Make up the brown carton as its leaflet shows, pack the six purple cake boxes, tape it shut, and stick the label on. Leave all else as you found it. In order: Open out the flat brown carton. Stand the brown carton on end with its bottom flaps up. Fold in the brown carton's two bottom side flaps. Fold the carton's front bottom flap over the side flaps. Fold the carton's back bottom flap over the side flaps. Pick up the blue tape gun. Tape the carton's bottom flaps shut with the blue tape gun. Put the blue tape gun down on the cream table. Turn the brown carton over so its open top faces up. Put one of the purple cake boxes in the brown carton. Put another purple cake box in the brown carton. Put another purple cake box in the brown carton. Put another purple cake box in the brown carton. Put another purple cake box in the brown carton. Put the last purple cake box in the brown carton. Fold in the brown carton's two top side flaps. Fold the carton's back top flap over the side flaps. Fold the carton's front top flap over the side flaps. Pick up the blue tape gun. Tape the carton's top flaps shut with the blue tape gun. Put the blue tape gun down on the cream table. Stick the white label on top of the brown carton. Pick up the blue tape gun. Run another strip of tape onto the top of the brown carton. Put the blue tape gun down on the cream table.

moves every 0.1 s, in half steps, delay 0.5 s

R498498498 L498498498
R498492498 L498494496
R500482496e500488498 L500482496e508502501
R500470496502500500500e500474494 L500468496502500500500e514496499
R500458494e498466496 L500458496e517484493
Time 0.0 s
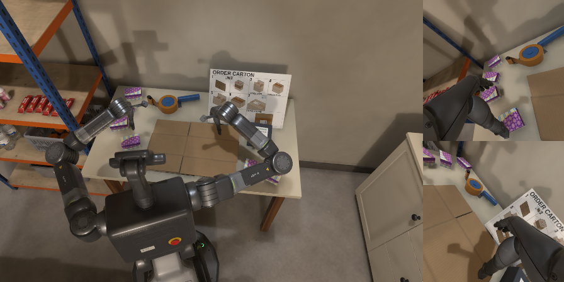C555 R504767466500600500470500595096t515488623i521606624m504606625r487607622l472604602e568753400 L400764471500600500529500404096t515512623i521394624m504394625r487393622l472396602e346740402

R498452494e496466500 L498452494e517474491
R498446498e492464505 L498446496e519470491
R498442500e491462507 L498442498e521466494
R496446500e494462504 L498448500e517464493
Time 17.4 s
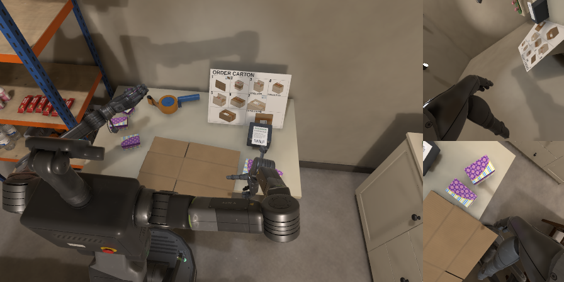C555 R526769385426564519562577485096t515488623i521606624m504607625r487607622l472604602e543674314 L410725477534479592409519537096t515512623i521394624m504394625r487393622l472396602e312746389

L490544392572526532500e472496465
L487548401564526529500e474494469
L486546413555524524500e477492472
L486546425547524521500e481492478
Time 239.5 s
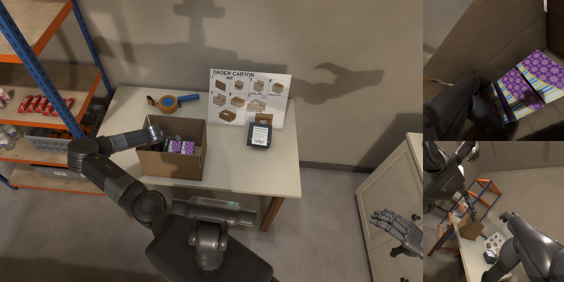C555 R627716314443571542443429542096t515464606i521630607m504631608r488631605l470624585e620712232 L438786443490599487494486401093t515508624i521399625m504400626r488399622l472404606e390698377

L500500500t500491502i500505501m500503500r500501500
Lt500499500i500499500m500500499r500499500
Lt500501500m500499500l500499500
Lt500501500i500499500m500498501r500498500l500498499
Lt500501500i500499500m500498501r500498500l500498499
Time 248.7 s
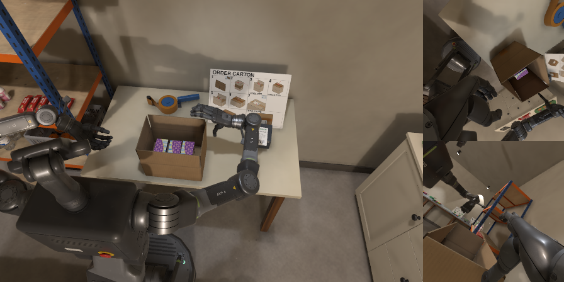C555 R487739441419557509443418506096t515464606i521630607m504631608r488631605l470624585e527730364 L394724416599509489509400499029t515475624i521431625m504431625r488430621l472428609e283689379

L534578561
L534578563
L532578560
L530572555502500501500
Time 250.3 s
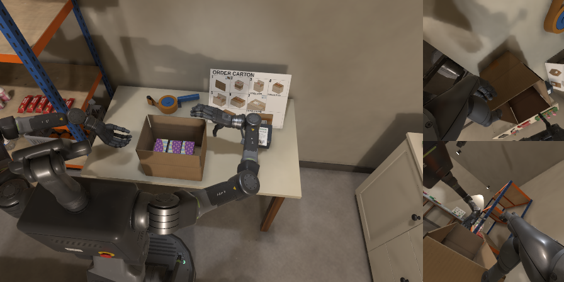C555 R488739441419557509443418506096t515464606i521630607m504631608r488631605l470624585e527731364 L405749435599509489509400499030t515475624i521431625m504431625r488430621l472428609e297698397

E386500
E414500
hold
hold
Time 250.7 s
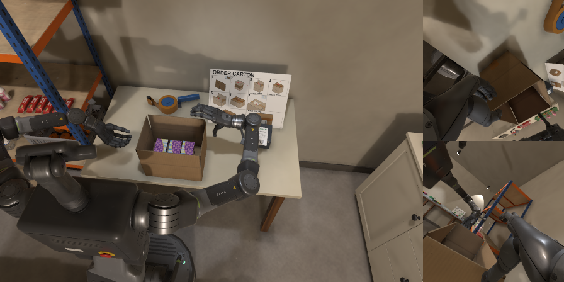C555 R488739441419557509443418506096t515464606i521630607m504631608r488631605l470624585e527731364 L405749435599509489509400499030t515475624i521431625m504431625r488430621l472428609e297698397

hold
hold
hold
hold
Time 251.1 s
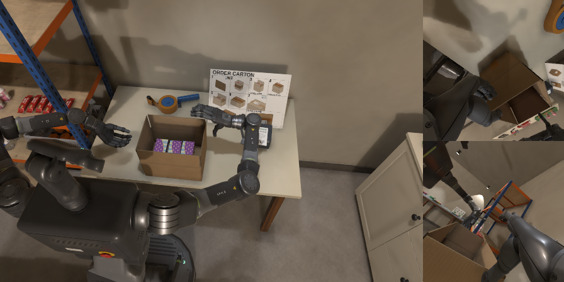C555 R488739441419557509443418506096t515464606i521630607m504631608r488631605l470624585e527731364 L405749436599509489509400499030t515475624i521431625m504431625r488430621l472428609e297698397

hold
R480506500 L518506496
R462514504 L535516495
R451518504500502500500 L544520496
R454516505 L542518496
R453512503500502491500 L541512495501500508500
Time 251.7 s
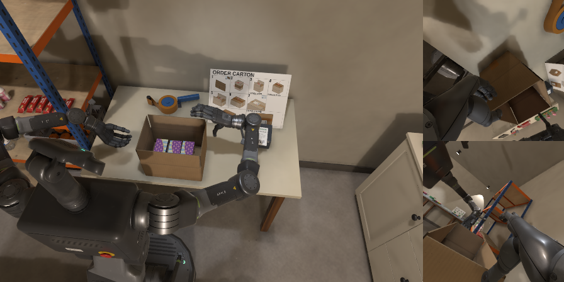C555 R488739441419557509443418506096t515464606i521630607m504631608r488631605l470624585e527731364 L405749436599509489509400499030t515475624i521431625m504431625r488430621l472428609e297698397

R451506502499500483500 L541506493502500514500
R449506503498500481500 L542502492502500519500
R451510504498500481500 L541508493502500519500
R449514503497500479500 L541512493502500519500i500498501
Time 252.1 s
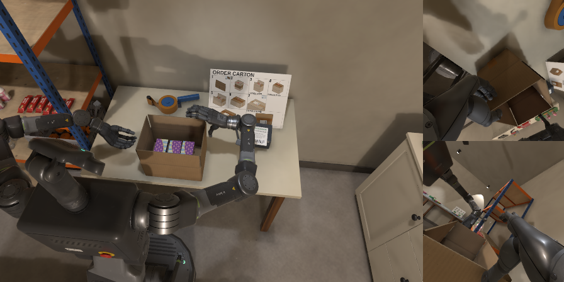C555 R480743442419557509443418507096t515464606i521630607m504631608r488631605l470624585e525734364 L412752435599509488509400499030t515475624i521431625m504431625r488430621l472428609e303700402

R449518503497500479500 L538516492502500519500i500497501
R449524503498500481500t499501501 L533520492502500519500m500499501
R451526504498500481500 L530522493502500519500i500495501
R453530503498500481500t499501502 L525526493502500519500
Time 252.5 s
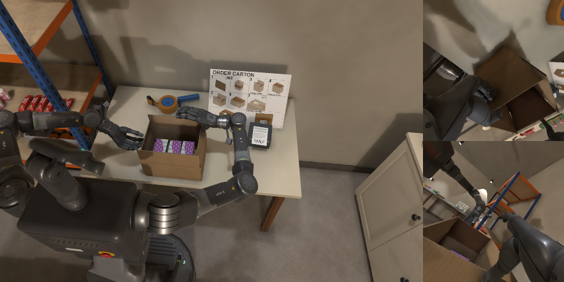C555 R472745443425565509435424508096t515463606i521630607m504631608r488631605l470624585e525733364 L420754434598517489517402498029t515475624i521432625m504431625r488430621l472428609e310695407

R457534502498500481500t499502502 L521528493502500519500i500494501e558478516
R460538503498500481500t499502502 L515530495502500519500m499497501
R462542504500500480500 L514532496502500519500i500495501m499495501
R468548501498500481500t499502502 L509534496502500519500i500497501
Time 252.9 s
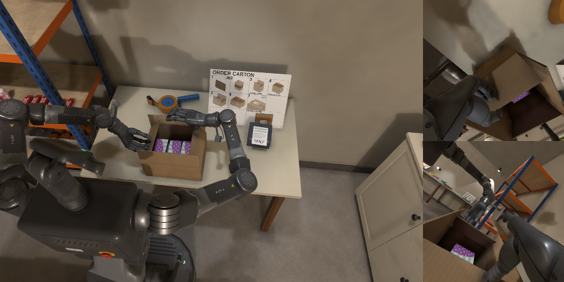C555 R463750444436576507424435509096t515463605i521630607m504631608r488631605l470624585e525732366 L427758434595531489531405496028t515476624i521434625m504432625r488430621l472428609e322689413

R471548500498500481500 L504530494503500521500m500493502
R476548500498500481500 L498518496502500519500i500501500m500492502
R480548500498500481500 L494508496502500519500i500503499m500490502
R483540501498500477500t499502502 L490504498i500503499
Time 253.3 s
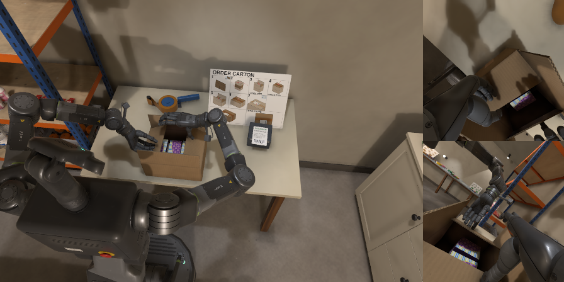C555 R456757445448585506415448510096t515463605i521630607m504631608r488631605l470624585e523730370 L432764433589544490543410495029t515476624i521430625m504434625r488430621l472428609e333684416

R487532499496500471500 Lm499489502
R488526499495500469500 Li500501500m499489502
R491524500497500469500t500502502 L493504499498500501500m499488502
R493520499499500472500
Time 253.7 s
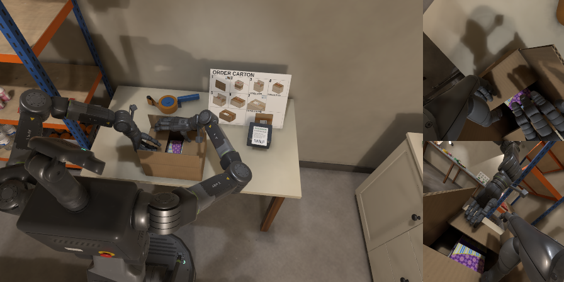C555 R451768445461592505409461511096t515463606i521630607m504631608r488631605l470624585e520730373 L434769433583556491555417493029t515476624i521427626m504435624r488430621l472428609e343682417

R496516500499500478500 Lm500488503
R497510499499500487500t500502502
Lm500489502
hold
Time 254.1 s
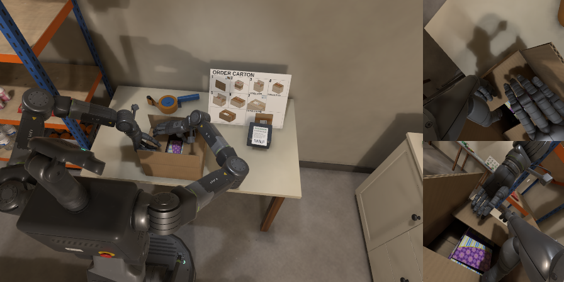C555 R450775445481598502403481512096t515463606i521630607m504631608r488631605l470624585e518728377 L433769433580560491559420492029t515476624i521430625m504434624r488430621l472428609e345681417

Rt500502502
L490494498
L484456498500500496500
L479412496499500487500
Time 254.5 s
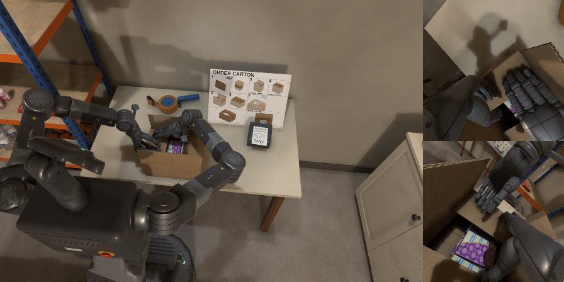C555 R450779446498600500401498512096t515464606i521630607m504631608r488631605l470624585e515725381 L434770433580560491559420493030t515476624i521431625m504431626r488430621l472428609e345681417

L479388496499500483500m500502500e437454478
L480386494499498483500m500508499
Rm500498501 L494394481499486483500
L508410470501472482500m500505499
Rm500498502 L524442461502462484500e511422471
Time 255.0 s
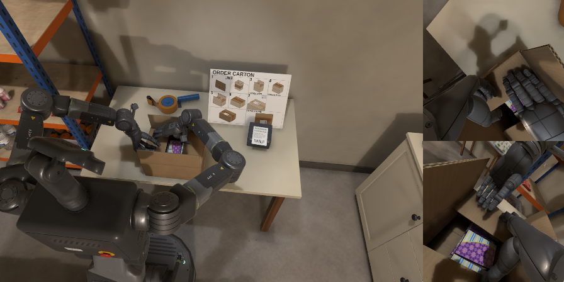C555 R450778446498600501401498512096t515464607i521630607m504631607r488631605l470624585e516725381 L432764433581558491558419493034t515476624i521431625m504422627r488430621l472428609e339677416

R498504496 L531474457502458486500e548412470
Rm499498503 L533490457503458488500
Rt499502501m500497503 L530494458501460488500e571434473
L528496459500462491500e557470490
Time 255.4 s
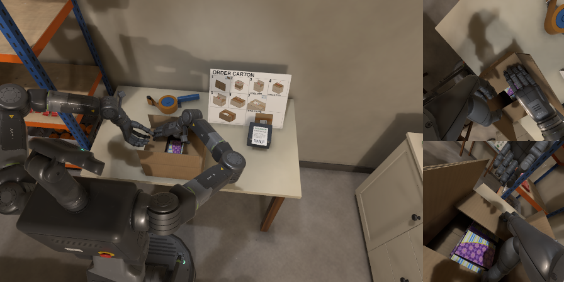C555 R449778446497600501401497512096t515464607i521630607m504631607r488631605l470624585e516725381 L430741430588548497547412497031t515476624i521431625m504429626r488430621l472428609e330666410

L529496461500462491500e541510512
Rt500501501 L527508466500464491500e533542529
Rm500496502 L522524475500470491500e535556535
L514532483501480493500e531552530
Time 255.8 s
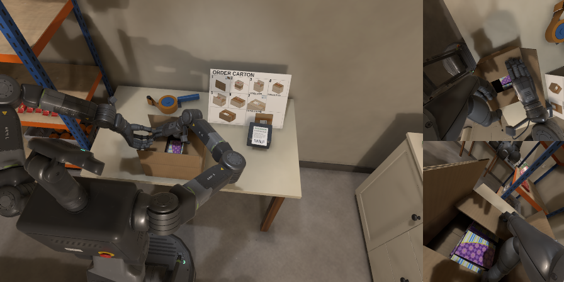C555 R449778446497600501401497512096t515464607i521630607m504632607r488631605l470624585e516725381 L436735424590539521539408506030t515476624i521431625m504430626r488430621l472428609e339652405

L507524490500490496500e514542522
R498508496m500496503 L500514500e500532515
Rt500502501 L498508510498498501500e494524511
R498508496498500501500m500495503 L498504516497500503500e494516507
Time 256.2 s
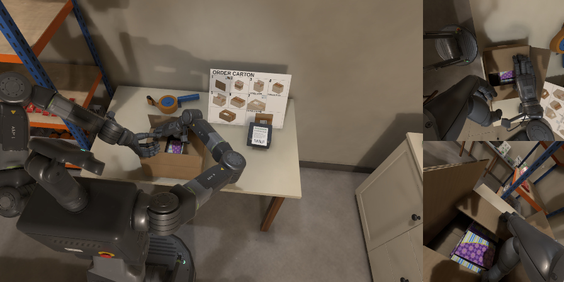C555 R449778446497600501401496512096t515464606i521630607m504631608r488631605l470624585e516725381 L443736417582533547530406515030t515476624i521431625m504430626r488430621l472428609e351655408

R499508498 L502502519497500503500e495512504
R499508498 L502500519497500503500e495512504
R499508498t501502502 L500502520498500505500e496514506
L501504522498500505500e498512505
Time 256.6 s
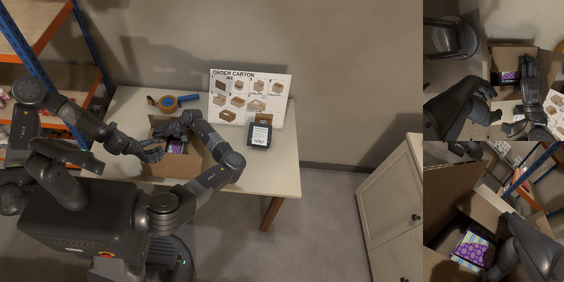C555 R449778446497600501401496512096t515464606i521630607m504631607r488631605l470624585e516725381 L444740415579531552526405517030t515476624i521431625m504430626r488430621l472428609e353661411

R499510498 L502506523498500505500
Rt501502502 L502506525496500506500m501497500
R499510498500500500500m501495503 L502508525496500506500m501495501
L503512527498500505500
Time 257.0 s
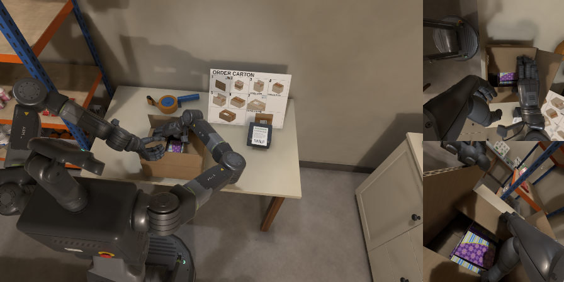C555 R449778446495600501401495512096t515463605i521630607m504631608r488631605l470624585e516726380 L445741420578535551529406519029t515476624i521431625m504432625r488430621l472428609e351664413

R501510497 L501516528498500505500m501493502
L502518530496500506500m500492502
R498512496497498499500 L502522530496500506500m500491502
Rt500502503 L502524530497500508500m500490502
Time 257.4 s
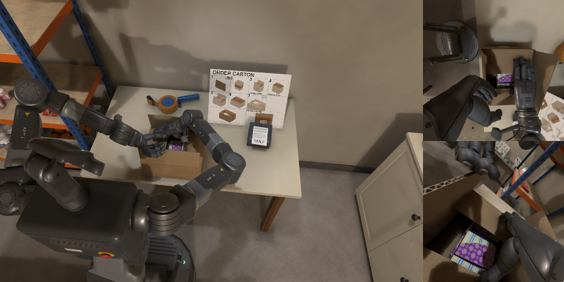C555 R449779446495600501401495512096t515463606i521630607m504631608r488631605l470624585e516726380 L446742423577539550532408521028t515476624i521431625m504434624r488430621l472428609e352665413

R498512496498500501500m501495504 L502528530497500508500m500488502e520514504
L501534528495500509500
Rt500502502 L500540520495500509500m500486503
R498508496498498496500t499502501 L499546507495500509500m499485503
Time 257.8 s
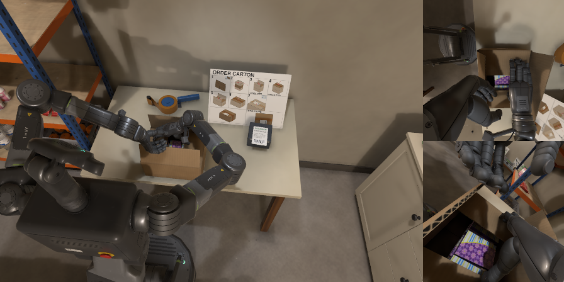C555 R449779446494600502401494512096t515463606i521630607m504631608r488631605l470624585e516726380 L447744429575544549536410524028t515476624i521431625m504436624r488430621l472428609e353667414

R498506496m500494503 L498550495495500509500m499484503
R498504496499500494500t499502501 L498548490495500509500m499486502
R498502496 L497544488495500509500m499489502
R499502498 L498542490495500509500
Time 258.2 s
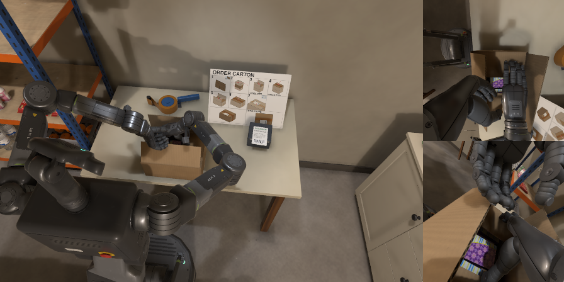C555 R449780446492600501401492512096t515464607i521630607m504631608r488631605l470624585e516727380 L448749435573550548541413527027t515476624i521431625m505436624r488430621l472428609e356669415

R501502497498498496500 L501536497495500509500m499494501
L499528498m499495501e511526504
R498504496498500496500 Lm500496501
R498504496 Lm500497501
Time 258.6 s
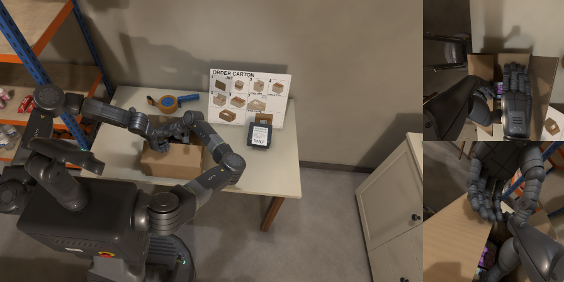C555 R449779446494600501401494512096t515464606i521630607m504630608r488631605l470624585e516726380 L448759436569557545548418531031t515476624i521432625m504427625r488430621l472428609e361676416

Lm500497501
hold
R504476498 L497494484501504497500m499498501
R507432501500500500500 L494480461504512494500
